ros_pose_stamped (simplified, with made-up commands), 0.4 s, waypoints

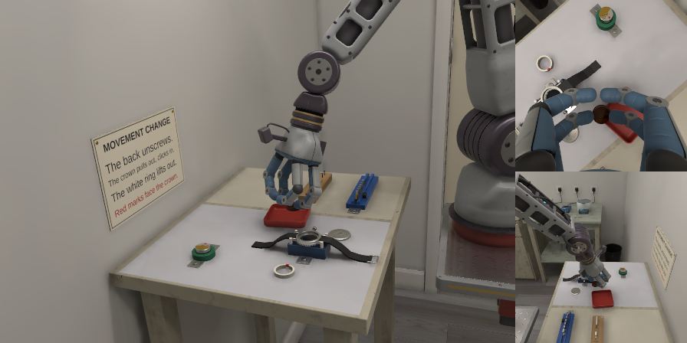R 685 254 59, 23 30 -93, 77 -63 -1, 3, tips 19 -13 128, 18 7 127, -18 18 131, -18 -19 130. Camera 388 1004 417, 39 -86 -33, -92 -39 -9
pose: {position: {x: 0.6852, y: 0.2540, z: 0.0591}, orientation: {x: -0.888, y: -0.418, z: -0.171, w: 0.087}}
gripper: {position: 0.0034}
thumb: {thumb_x: 0.0187, thumb_y: -0.0127, thumb_z: 0.1277}
index: {index_x: 0.0184, index_y: 0.0067, index_z: 0.1267}
middle: {middle_x: -0.0184, middle_y: 0.0185, middle_z: 0.1306}
ring: {ring_x: -0.0184, ring_y: -0.0187, ring_z: 0.1304}

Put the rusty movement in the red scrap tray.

pose: {position: {x: 0.7120, y: 0.2142, z: 0.0353}, orientation: {x: -0.879, y: -0.438, z: -0.170, w: 0.088}}
thumb: {thumb_x: 0.0187, thumb_y: -0.0133, thumb_z: 0.1278}
index: {index_x: 0.0184, index_y: 0.0066, index_z: 0.1268}
middle: {middle_x: -0.0184, middle_y: 0.0087, middle_z: 0.1262}
ring: {ring_x: -0.0184, ring_y: -0.0096, ring_z: 0.1262}
